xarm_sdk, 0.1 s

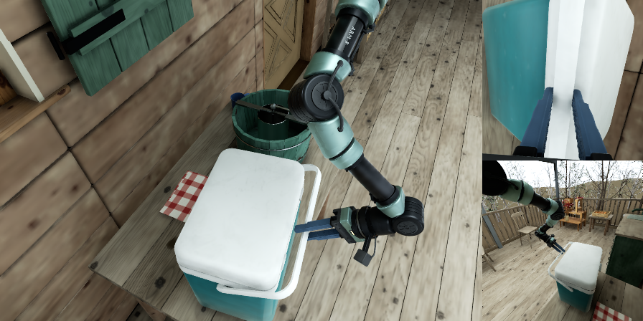R 390 5 317, 18 -78 -60, 10 -59 80, 24. Camera 812 106 1055, -57 -35 -74, -47 88 -6
arm.set_servo_cartesian([390.5, 4.5, 317.4, 126.7, -1.4, 11.8])
arm.set_gripper_position(258)

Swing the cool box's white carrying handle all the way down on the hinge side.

arm.set_servo_cartesian([388.8, 18.6, 277.4, 127.0, -1.1, 11.3])
arm.set_gripper_position(225)
